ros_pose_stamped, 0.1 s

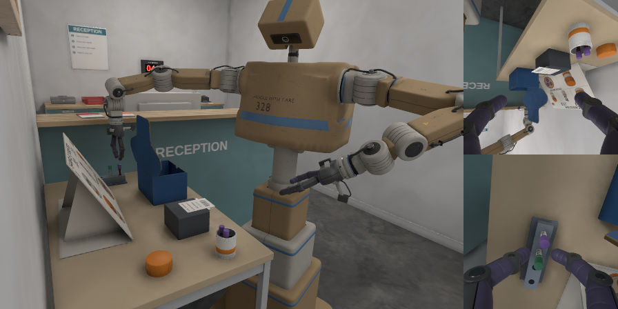R 340 -658 124, 0 0 -100, 19 98 0, 25, tips 0 -21 146, 0 20 146. L 330 172 200, 15 -85 -50, 98 17 1, 84, tips 0 51 146, 0 -50 146. Base. Camera 1051 482 494, -78 -56 -26, -59 80 4
right_pose: {position: {x: 0.3402, y: -0.6581, z: 0.1238}, orientation: {x: -0.094, y: -0.996, z: -0.002, w: 0.001}}
right_gripper: {position: 0.0249}
right_thumb: {thumb_x: 0.0000, thumb_y: -0.0211, thumb_z: 0.1456}
right_index: {index_x: 0.0000, index_y: 0.0204, index_z: 0.1464}
left_pose: {position: {x: 0.3300, y: 0.1720, z: 0.2002}, orientation: {x: 0.558, y: 0.662, z: -0.319, w: 0.385}}
left_gripper: {position: 0.0838}
left_thumb: {thumb_x: 0.0000, thumb_y: 0.0505, thumb_z: 0.1460}
left_index: {index_x: 0.0000, index_y: -0.0499, index_z: 0.1464}
base: {forward: 0.0000, left: 0.0000, turn_left: 0.000}

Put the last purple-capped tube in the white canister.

right_pose: {position: {x: 0.3416, y: -0.6543, z: 0.1119}, orientation: {x: -0.094, y: -0.996, z: -0.002, w: 0.000}}
right_gripper: {position: 0.0250}
right_thumb: {thumb_x: 0.0000, thumb_y: -0.0204, thumb_z: 0.1456}
right_index: {index_x: 0.0000, index_y: 0.0205, index_z: 0.1464}
left_pose: {position: {x: 0.3301, y: 0.1718, z: 0.2003}, orientation: {x: 0.557, y: 0.662, z: -0.320, w: 0.386}}
left_gripper: {position: 0.0836}
left_thumb: {thumb_x: 0.0000, thumb_y: 0.0507, thumb_z: 0.1460}
left_index: {index_x: 0.0000, index_y: -0.0499, index_z: 0.1461}
